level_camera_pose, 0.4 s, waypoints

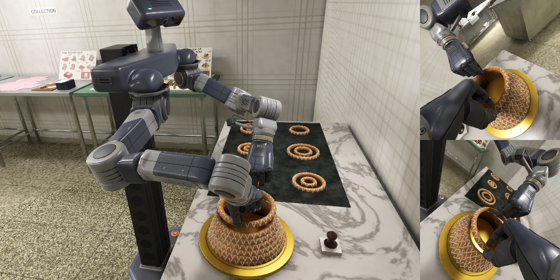R 47 492 551, 1 100 1, 34 -1 94, 2, tips 15 35 125, 16 59 126, 7 45 66, -10 42 58, -22 40 53. L 99 492 686, 0 100 1, 34 0 94, 2, tips 14 -34 124, 16 -58 126, 6 -44 66, -10 -42 58, -21 -41 53. Base. Camera 617, -2 43 90, 100 5 0
R512623388501600501534499594002t500500500i500500500m500500500r500500500l500500500 L525623421500600501534500594002t500500500i500500500m500500500r500500500l500500500 B500500500

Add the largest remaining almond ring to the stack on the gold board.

R511623386500600500534500594000t499506498i502490497 L524623419500600500533500594000t502495499i501508497
